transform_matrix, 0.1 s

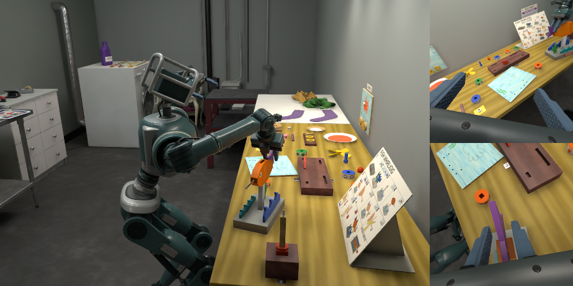R 403 -325 203, 28 48 -83, 84 -54 -3, 32. L 253 327 341, 69 -67 -27, -71 -55 -44, 110. Base. Camera 27 -1614 709, 12 94 -32, 99 -14 -3
right matrix: 0.463 0.841 0.280 0.403 0.691 -0.540 0.481 -0.325 0.556 -0.029 -0.831 0.203; gripper: 0.032
left matrix: -0.144 -0.714 0.686 0.253 -0.495 -0.548 -0.674 0.327 0.857 -0.436 -0.274 0.341; gripper: 0.110
base: 0.000 0.000 0.000

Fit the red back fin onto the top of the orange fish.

right matrix: 0.463 0.841 0.279 0.403 0.690 -0.540 0.482 -0.325 0.557 -0.030 -0.830 0.212
